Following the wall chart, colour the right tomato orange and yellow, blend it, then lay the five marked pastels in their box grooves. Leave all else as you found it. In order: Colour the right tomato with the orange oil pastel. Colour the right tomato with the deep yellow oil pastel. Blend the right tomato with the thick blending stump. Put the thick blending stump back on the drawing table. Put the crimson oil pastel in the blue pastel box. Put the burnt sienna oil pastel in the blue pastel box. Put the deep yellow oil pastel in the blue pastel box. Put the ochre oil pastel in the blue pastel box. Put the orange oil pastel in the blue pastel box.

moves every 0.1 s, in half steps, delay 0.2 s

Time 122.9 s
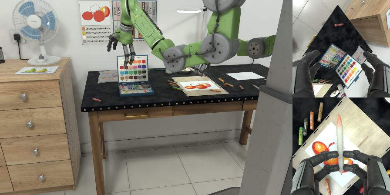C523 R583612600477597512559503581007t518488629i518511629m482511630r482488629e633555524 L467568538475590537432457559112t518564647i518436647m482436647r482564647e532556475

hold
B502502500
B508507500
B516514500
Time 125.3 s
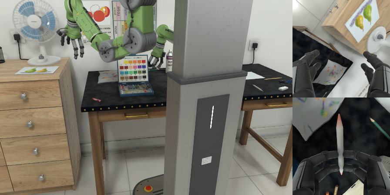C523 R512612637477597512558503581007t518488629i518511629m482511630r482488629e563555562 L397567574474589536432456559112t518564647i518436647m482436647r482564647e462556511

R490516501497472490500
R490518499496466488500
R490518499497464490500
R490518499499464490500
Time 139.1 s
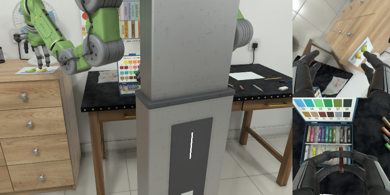C523 R501610565491589545598501518000t518492630i518505630m482512630r482489630e556563477 L369568527474590536432456559112t518564647i518436647m482436647r482564647e434556465

hold
hold
R501520506492502499500
R502542512486502498500
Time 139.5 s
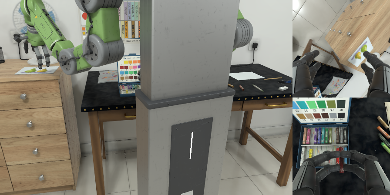C523 R502610565492589545598500517000t518492630i518505630m482512630r482489630e556562478 L369568527474590536432456559112t518564647i518436647m482436647r482564647e434556465

R502546512483502496500
R503540508483500496500
R502530502488500498500
R502520500492500499500
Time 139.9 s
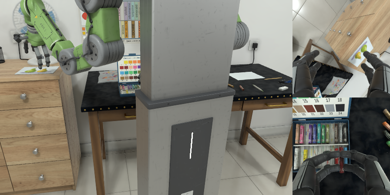C523 R502619567495593535599500516000t518492630i518505630m482512630r482489630e551563484 L369568527474590536432456559112t518564647i518436647m482436647r482564647e434556465

R502510498496500501500
hold
hold
hold
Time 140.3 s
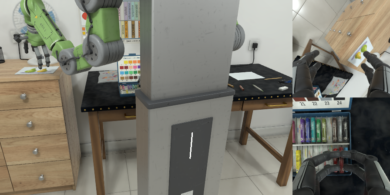C523 R502623567495595530599500516000t518492630i518505630m482512630r482489630e550563485 L369568527474590536432456559112t518564647i518436647m482436647r482564647e434556465

Rt500500499i500499499m500497499r500502499
Rt500496500i500505500m500501499r500499499
Rt500491500i500512500m500504500r500495500
Rt500491501i500513501m500505500r500494500
Rm500505501
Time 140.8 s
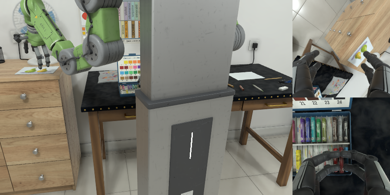C523 R502623567495595530599500516001t518490630i518507630m482512630r482488630e550563485 L369568527474590536432457559112t518564647i518436647m482436647r482564647e434556465

hold
hold
Rt500501500i500499500
Rt500501500i500499500
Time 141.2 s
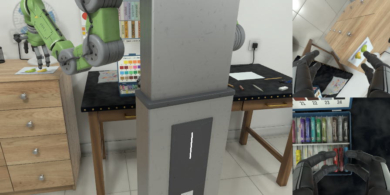C523 R502623567495595530599500516020t518482631i518518631m482518631r482482630e550563485 L369568527474590536432456559112t518564647i518436647m482436647r482564647e434556465

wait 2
R500466502t500498500i500502500m500501500r500499500
R505434507
R530434528500502500500
R557452548500504500500r500499500
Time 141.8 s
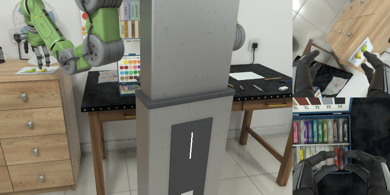C523 R502616568495595530599500516021t518481631i518518631m482518631r482482631e550561486 L369568527474590536432457559112t518564647i518436647m482436647r482564647e434556465

R579474558500506500500
R590494554502506500500
R599502543502506500500e514508510
R605502532e515508506
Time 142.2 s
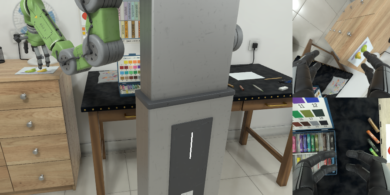C523 R518610579496595530599501513023t518481631i518519631m482519631r482481631e551559490 L369568527474590536432457559112t518564647i518436647m482436647r482564647e434556465

R608500523502504498500e516508502 Le498498502
R609500517502506498500
R611502511500506500500
R610502507500506500500
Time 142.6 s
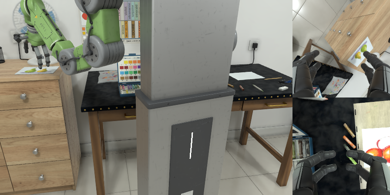C523 R541610585497595531600500509023t518481631i518519631m482519631r482481631e555561490 L369568527474590536432457559112t518564647i518436647m482436647r482564647e434556465

R611502501502506498500
R610502495502506498500
R609502489
R609502485500504498500
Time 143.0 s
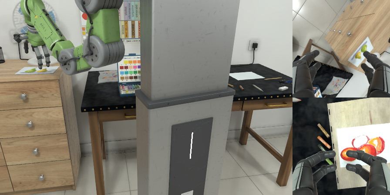C523 R565611585497595531600501505023t518481631i518519631m482519631r482481631e558561490 L369568527474590536432456559112t518564647i518436647m482436647r482564647e434556465

R608502481502506498500
R608504477502506498500
R607504473502506500500
R607502471502506500500
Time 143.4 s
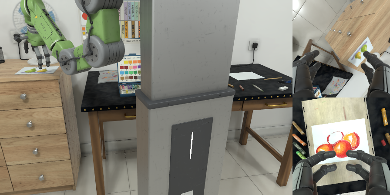C523 R589612582499595532600501502023t518481631i518519631m482519631r482481631e562561490 L369568527474590536432456559112t518564647i518436647m482436647r482564647e434556465

R607502471504506497500
R607504471504508497500
R605504473504508497500
R606502477504506497500
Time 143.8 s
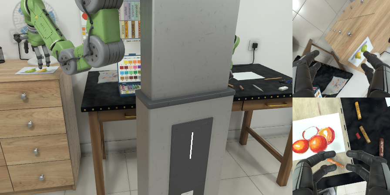C523 R612613575500594534600501498023t518481631i518519631m482519631r482481631e568561492 L369567527474590536432456559112t518564647i518436647m482436647r482564647e434556465

R601502486504506499500
R594502493504506499500
R578502497502506498500
R563500499
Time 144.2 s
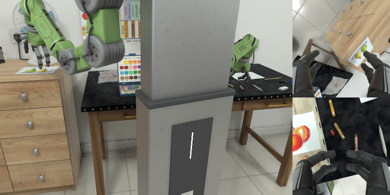C523 R634613572501593537600501494023t518481631i518519631m482519631r482481631e578560496 L369567527474590536432456559112t518564647i518436647m482436647r482564647e434556465

R535498501502502498500
R510498501
hold
hold
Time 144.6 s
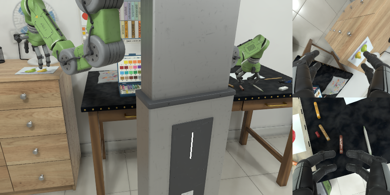C523 R643614572502593538600501492023t518481631i518519631m482519631r482481631e583559499 L369567527474590536432456559112t518564647i518436647m482436647r482564647e434556465

hold
hold
R498498498
hold
hold
